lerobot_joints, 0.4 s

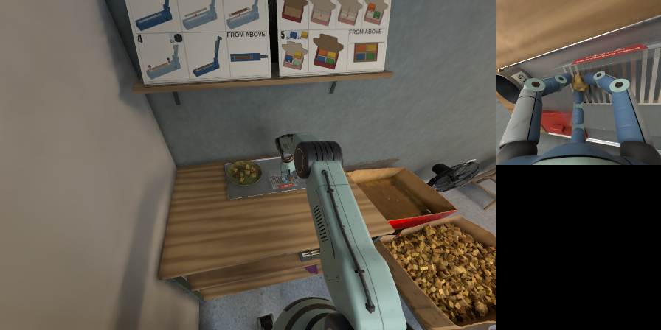R joints 7 63 57 -18 61 -40, 619 -150 34, -12 -27 -96, 72 64 -27, 23, tips 0 -19 147, 17 9 147, -17 10 147. Torso joints 311. Base. Camera 50 196 747, 71 -12 -70, -17 -99 0
{"j1.pos": 7.1, "j2.pos": 63.1, "j3.pos": 57.3, "j4.pos": -18.1, "j5.pos": 60.8, "j6.pos": -39.8, "grip.pos": 16, "thumb_x.pos": 0.0, "thumb_y.pos": -19.3, "thumb_z.pos": 146.6, "index_x.pos": 16.7, "index_y.pos": 9.3, "index_z.pos": 146.5, "middle_x.pos": -17.4, "middle_y.pos": 9.7, "middle_z.pos": 146.9, "t1.pos": 311.1, "forward.pos": 0.0, "left.pos": 0.0, "turn_left.pos": 0.0}

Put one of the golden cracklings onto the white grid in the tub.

{"j1.pos": 6.5, "j2.pos": 60.2, "j3.pos": 57.9, "j4.pos": -17.1, "j5.pos": 63.1, "j6.pos": -39.9, "grip.pos": 21, "thumb_x.pos": 0.0, "thumb_y.pos": -22.3, "thumb_z.pos": 146.6, "index_x.pos": 19.7, "index_y.pos": 11.3, "index_z.pos": 146.5, "middle_x.pos": -20.4, "middle_y.pos": 10.7, "middle_z.pos": 146.9, "t1.pos": 311.1, "forward.pos": 0.0, "left.pos": -0.2, "turn_left.pos": 0.0}
